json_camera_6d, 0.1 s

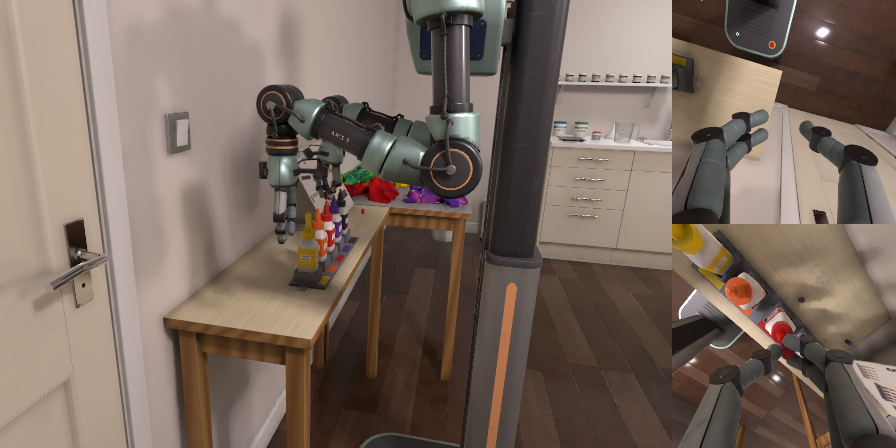R -25 -90 1387, -9 93 35, -58 -33 74, 2, tips 0 -11 146, 12 8 147, -12 10 147. L -100 13 931, -2 96 28, -2 28 -96, 34, tips 0 26 145, 12 -25 146, -12 -25 146. Base. Camera 513, 2 -96 -28
{"right": {"position": [-0.025, -0.090, 1.387], "rotation": [-0.810, 0.138, -0.569, -0.580, -0.333, 0.744], "gripper": 0.002, "thumb": [0.000, -0.011, 0.146], "index": [0.012, 0.008, 0.147], "middle": [-0.012, 0.010, 0.147]}, "left": {"position": [-0.100, 0.013, 0.931], "rotation": [1.000, 0.021, -0.017, -0.022, 0.284, -0.959], "gripper": 0.034, "thumb": [0.000, 0.026, 0.145], "index": [0.012, -0.025, 0.146], "middle": [-0.012, -0.025, 0.146]}, "base": [0.000, 0.000, 0.000]}

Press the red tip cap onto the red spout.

{"right": {"position": [-0.025, -0.086, 1.387], "rotation": [-0.811, 0.140, -0.569, -0.579, -0.333, 0.744], "gripper": 0.000, "thumb": [0.000, -0.006, 0.144], "index": [0.012, 0.006, 0.147], "middle": [-0.012, 0.004, 0.145]}, "left": {"position": [-0.100, 0.013, 0.930], "rotation": [1.000, 0.022, -0.016, -0.022, 0.284, -0.959], "gripper": 0.034, "thumb": [0.000, 0.026, 0.145], "index": [0.012, -0.025, 0.146], "middle": [-0.012, -0.026, 0.146]}, "base": [0.000, 0.000, 0.000]}
